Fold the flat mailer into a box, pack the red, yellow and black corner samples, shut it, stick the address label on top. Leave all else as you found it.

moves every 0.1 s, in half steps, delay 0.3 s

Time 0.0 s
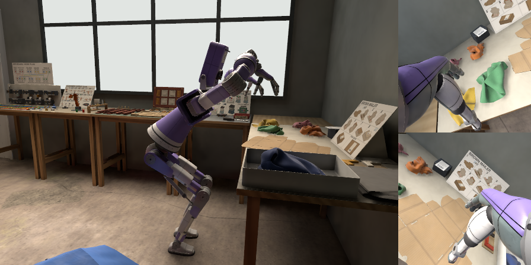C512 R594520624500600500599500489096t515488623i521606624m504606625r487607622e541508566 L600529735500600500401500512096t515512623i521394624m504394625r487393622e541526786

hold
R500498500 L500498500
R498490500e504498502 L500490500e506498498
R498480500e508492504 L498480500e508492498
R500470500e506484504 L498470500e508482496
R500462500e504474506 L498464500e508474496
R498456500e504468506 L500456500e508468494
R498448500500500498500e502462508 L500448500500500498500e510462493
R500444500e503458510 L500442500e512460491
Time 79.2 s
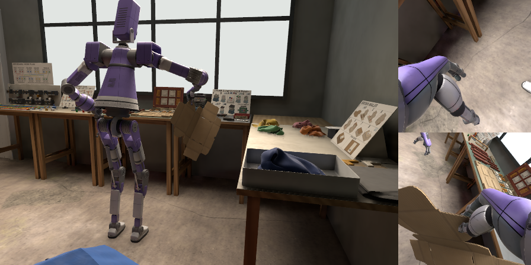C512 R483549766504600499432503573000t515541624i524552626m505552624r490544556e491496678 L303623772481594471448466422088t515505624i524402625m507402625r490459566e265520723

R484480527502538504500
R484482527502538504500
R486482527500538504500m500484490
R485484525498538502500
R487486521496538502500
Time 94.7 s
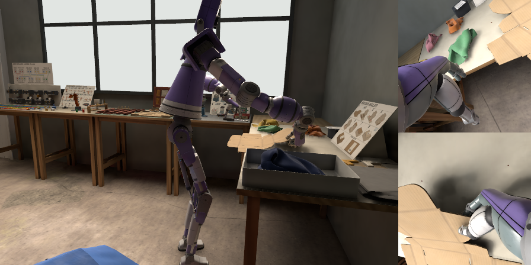C512 R621580589464531588543589486008t514535624i523558626m505559625r490543557e556519553 L562570725493600501400493505088t515505624i524402625m507402625r490459566e479492759

hold
Rr500499503
hold
hold
Rt500501500
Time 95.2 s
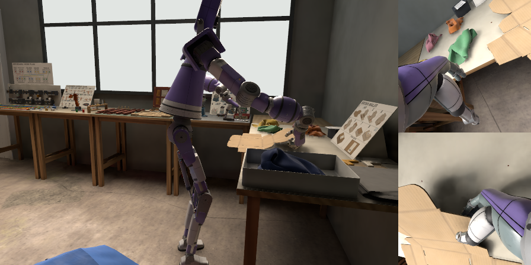C512 R621580589464531588543589486030t515524624i523569625m506569625r490540566e556519553 L562570725493600501400493505088t515505624i524402625m507402625r490459566e479492759

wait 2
R500500498
R503500486
R508498471
R510496463
R508496461
R506494464
R502490462498498498500
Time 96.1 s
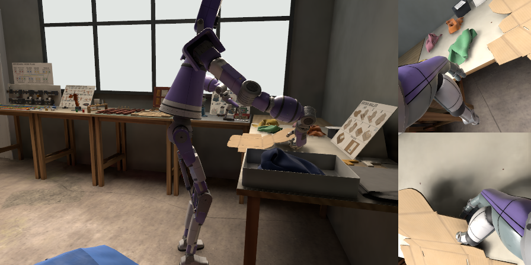C512 R622579585464531588543589486030t515525624i523569625m506569625r490540566e558517554 L562570725493600501400493505088t515505624i524402625m507402625r490459566e479492759

R494480460496492492500
R487470457495486484500 L502500498
R484464463493478478500 L513502485500496498500
R480464473490474475500e461490444 L524506473500492498500
R481464483490474473500 L532508462500490498500
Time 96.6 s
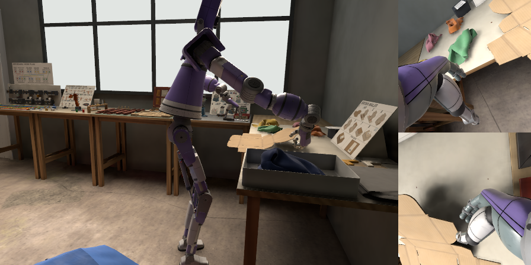C512 R622575575462535585548586486030t515525624i523569625m506569625r490540566e558514549 L562570725493600501400493505088t515505624i524402625m507402625r490459566e479492759

R481466487490474473500 L534506460500490496500
R485466489490472473500 L534506460500490496500
R485466491490472473500 L534508462500490496500
R486466493490474473500 L534508462500490496500
R488468495490474473500 L534508460502490496500
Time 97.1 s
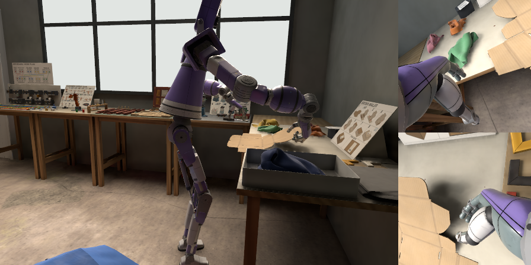C512 R617567569454553571570571493030t515525624i523569625m506569625r490540566e548512537 L569571716496600500400496497088t515505624i524402625m507402625r490459566e481510751

R490470499490474473500 L534506460502492496500
R494474500490474473500 L534506462500492496500
R496474502488474473500 L534506464500490496500
R498474506488474473500 L532508464500490498500
R499476510490474473500 L521504475500494498500
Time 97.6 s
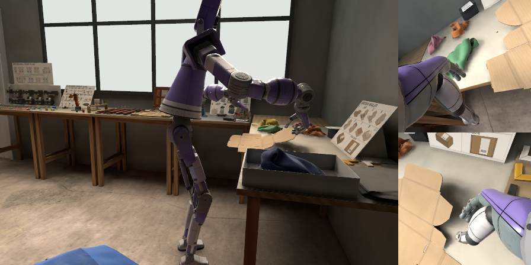C512 R614560568454571554586551505030t515525624i523569625m506569625r490540566e541508530 L578573706499600500401499489088t515505624i524402625m507402625r490459566e489525741

R501478512490474473500
R499478514490474473500 L500500500
R499476518490472473500
R499480520490472473500
R499482522488472473500
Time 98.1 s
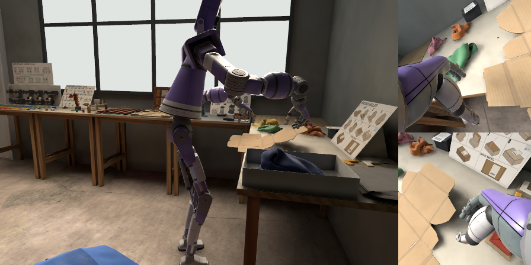C512 R614554569463586536593530522030t515525624i523569625m506569625r490540566e538505526 L583574701500600500401500485088t515505624i524402625m507402625r490459566e493530735

R499484524490474473500
R500484526490474473500
R500486528490474473500
R500488530490472473500
R500490534490472473500
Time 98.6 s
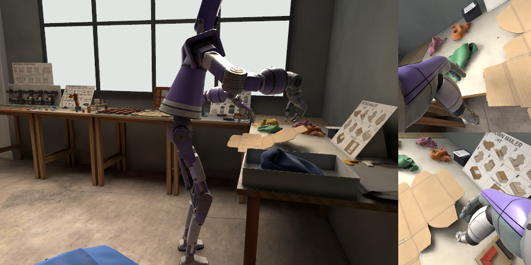C512 R615550575479596520590510543030t515525624i523569625m506569625r490540566e536503524 L583574701500600500401500485088t515505624i524402625m507402625r490459566e493530735

R500490536490472473500
R500492540490474473500
R500494538490476475500
R500498526493484484500
hold
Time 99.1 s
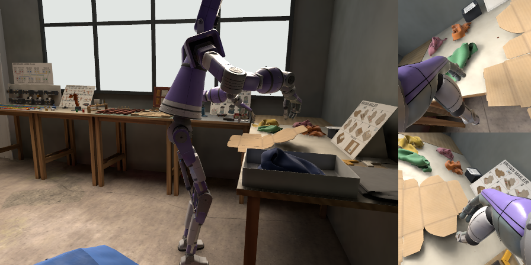C512 R616547583500600509577495563030t515525624i523569625m506569625r490540566e535504524 L583574701500600500401500485088t515505624i524402625m507402625r490459566e493530735

hold
hold
B499501496
B497505484
B494512466
R498498502 B490518449
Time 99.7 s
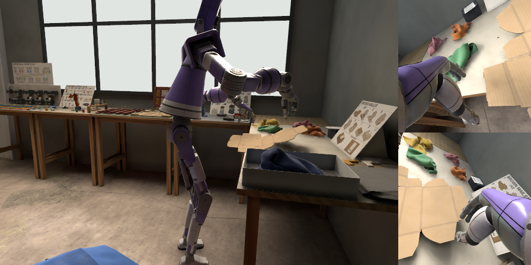C512 R616547586506600506572492569030t515525624i523569625m506569625r490540566e535505525 L583574701500600500401500485088t515505624i524402625m507402625r490459566e493530735

B488523437
B487525432
B487526429
B487524434
B489521443
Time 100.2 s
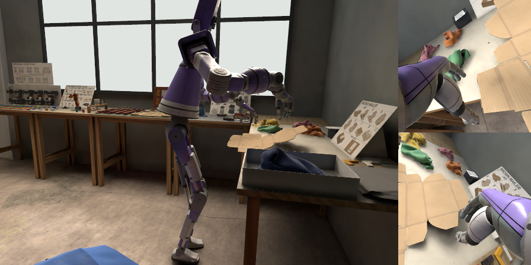C512 R602547575507600505582491557030t515525624i523569625m506569625r490540566e509505528 L586574694500600500400500500088t515505624i524402625m507402625r490459566e505530743

B491516456
B495509474
hold
hold
hold
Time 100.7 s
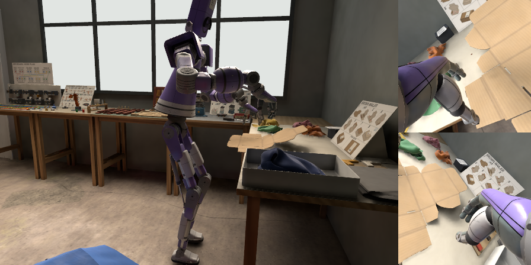C512 R580547565508600503592491539030t515525624i523569625m506569625r490540566e483505536 L590574685500600500402500520088t515505624i524402625m507402625r490459566e518530748

hold
hold
hold
hold
Rt505502501i498505500m498496500r500496497
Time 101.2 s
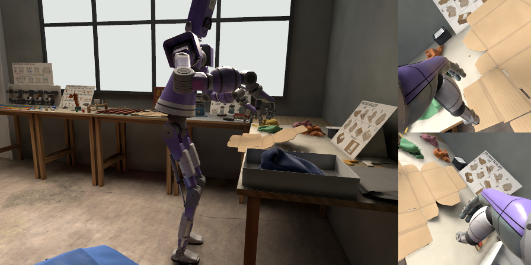C512 R580547564508600503592492538030t515525624i523569625m506569625r490540566e483505536 L590574684500600500402500521088t515505624i524402625m507402625r490459566e518530748

Rt517519498i497517500m498486496r500498493
Rt516532490i498517501m499484493
Rt510539479i500519500m500484492r500500496
Rt503536474i502519498m500485490
Ri502518496m500486489
Rt500511490i502518495m500487489
